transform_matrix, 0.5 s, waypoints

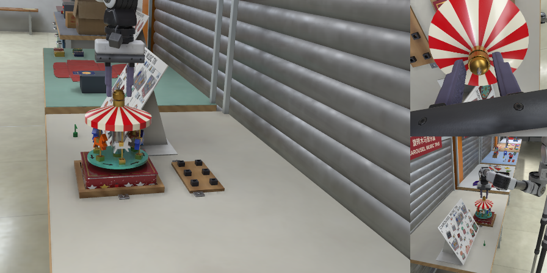R 643 -62 228, 0 0 -100, -100 2 0, 36. Base. Camera 486 -1218 509, 30 90 -31, 95 -29 7
matrix: -0.016 -1.000 -0.002 0.643 -1.000 0.016 -0.003 -0.062 0.003 0.002 -1.000 0.228; gripper: 0.036
base: 0.000 0.000 0.000

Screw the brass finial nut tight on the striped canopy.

matrix: -0.045 -0.999 -0.003 0.643 -0.999 0.045 -0.002 -0.062 0.002 0.003 -1.000 0.228; gripper: 0.000
base: 0.001 0.000 0.000
